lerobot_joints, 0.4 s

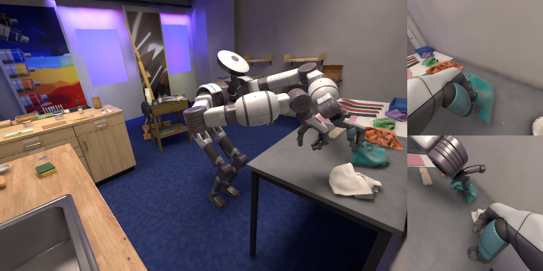R joints 131 51 -84 93 100 -71 9, 801 -198 965, -23 5 -97, 79 59 -16, 39, tips 21 28 153, 30 88 155, 6 88 154. L joints 145 20 -118 84 68 -78 135, 943 66 886, 30 -17 -94, -50 -87 0, 0, tips 20 -48 154, 25 -67 155, 6 -63 155. Torso joints 277. Base. Camera 1107 -1068 1407, -72 57 -41, 65 76 -8
{"right_j1.pos": 131.3, "right_j2.pos": 51.0, "right_j3.pos": -83.8, "right_j4.pos": 92.7, "right_j5.pos": 99.8, "right_j6.pos": -71.0, "right_j7.pos": 9.0, "right_grip.pos": 33, "right_thumb_x.pos": 21.4, "right_thumb_y.pos": 28.2, "right_thumb_z.pos": 153.3, "right_index_x.pos": 30.1, "right_index_y.pos": 87.9, "right_index_z.pos": 154.5, "right_middle_x.pos": 6.2, "right_middle_y.pos": 88.2, "right_middle_z.pos": 154.2, "left_j1.pos": 144.7, "left_j2.pos": 20.2, "left_j3.pos": -117.7, "left_j4.pos": 84.4, "left_j5.pos": 67.8, "left_j6.pos": -78.0, "left_j7.pos": 135.3, "left_grip.pos": 0, "left_thumb_x.pos": 19.9, "left_thumb_y.pos": -47.8, "left_thumb_z.pos": 154.5, "left_index_x.pos": 25.0, "left_index_y.pos": -67.2, "left_index_z.pos": 155.4, "left_middle_x.pos": 5.8, "left_middle_y.pos": -62.5, "left_middle_z.pos": 154.6, "t1.pos": 277.3, "forward.pos": 0.0, "left.pos": 0.0, "turn_left.pos": 0.0}

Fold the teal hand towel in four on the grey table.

{"right_j1.pos": 131.3, "right_j2.pos": 51.0, "right_j3.pos": -83.8, "right_j4.pos": 92.7, "right_j5.pos": 99.8, "right_j6.pos": -71.0, "right_j7.pos": 9.0, "right_grip.pos": 34, "right_thumb_x.pos": 21.5, "right_thumb_y.pos": 27.8, "right_thumb_z.pos": 153.3, "right_index_x.pos": 30.1, "right_index_y.pos": 87.1, "right_index_z.pos": 154.5, "right_middle_x.pos": 6.2, "right_middle_y.pos": 88.6, "right_middle_z.pos": 154.3, "left_j1.pos": 145.0, "left_j2.pos": 20.6, "left_j3.pos": -117.5, "left_j4.pos": 84.8, "left_j5.pos": 67.8, "left_j6.pos": -77.9, "left_j7.pos": 134.8, "left_grip.pos": 0, "left_thumb_x.pos": 25.5, "left_thumb_y.pos": -83.3, "left_thumb_z.pos": 139.1, "left_index_x.pos": 29.0, "left_index_y.pos": -43.9, "left_index_z.pos": 145.4, "left_middle_x.pos": 6.8, "left_middle_y.pos": -51.4, "left_middle_z.pos": 148.9, "t1.pos": 277.6, "forward.pos": 0.0, "left.pos": 0.0, "turn_left.pos": 0.0}
